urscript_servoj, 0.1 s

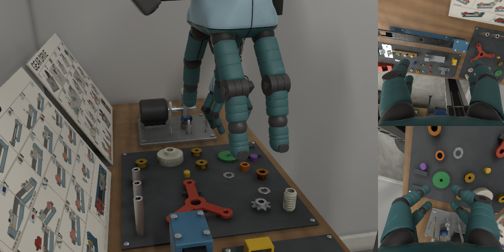R joints 20 73 -63 125 50 -69 46, 295 -276 945, 0 0 -100, 99 16 0, 36, tips 19 -26 131, 19 26 131, -19 27 131, -19 -27 131. L joints 72 40 -70 98 -102 100 -36, 489 163 1156, 0 0 -100, 0 -100 0, 112, tips 19 66 131, 19 -66 131, -19 -66 131, -19 66 131. Torso joints 901. Base. Camera 627 473 1286, -28 -88 -39, -95 31 -2
servoj([0.3456, 1.2680, -1.0970, 2.1845, 0.8679, -1.1997, 0.8071]) # right
rq_move(172) # right
set_thumb([0.019, -0.026, 0.131]) # right
set_index([0.019, 0.026, 0.131]) # right
set_middle([-0.019, 0.027, 0.131]) # right
set_ring([-0.019, -0.027, 0.131]) # right
servoj([1.2646, 0.6989, -1.2205, 1.7101, -1.7851, 1.7472, -0.6197]) # left
rq_move(0) # left
set_thumb([0.019, 0.066, 0.131]) # left
set_index([0.019, -0.066, 0.131]) # left
set_middle([-0.019, -0.066, 0.131]) # left
set_ring([-0.019, 0.066, 0.131]) # left
set_torso([0.901])
set_base([0.000, 0.000, 0.0000])

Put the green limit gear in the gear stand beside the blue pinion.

servoj([0.3043, 1.1722, -1.1224, 2.0939, 0.7827, -1.1704, 0.9255]) # right
set_thumb([0.019, -0.027, 0.131]) # right
set_index([0.019, 0.026, 0.132]) # right
set_ring([-0.019, -0.026, 0.131]) # right
servoj([1.2643, 0.6993, -1.2204, 1.7111, -1.7847, 1.7471, -0.6191]) # left
set_base([0.000, 0.000, 0.0001])
